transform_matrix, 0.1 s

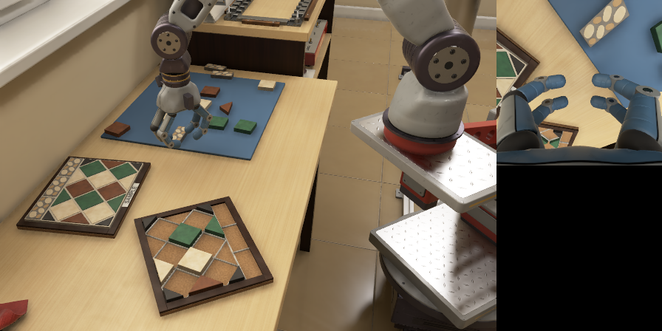R 786 -263 59, -1 1 -100, -98 -19 1, 34, tips 18 -25 131, 18 25 131, -18 25 130, -18 -25 131. Base. Camera 1085 645 670, -37 -72 -59, -89 46 0
matrix: 0.187 -0.982 -0.007 0.786 -0.982 -0.187 0.006 -0.263 -0.007 0.005 -1.000 0.059; gripper: 0.034; thumb: 0.018 -0.025 0.131; index: 0.018 0.025 0.131; middle: -0.018 0.025 0.130; ring: -0.018 -0.025 0.131
base: 0.000 0.000 0.000

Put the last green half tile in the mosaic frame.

matrix: 0.039 -0.999 -0.010 0.772 -0.999 -0.039 0.000 -0.310 0.000 0.010 -1.000 0.059
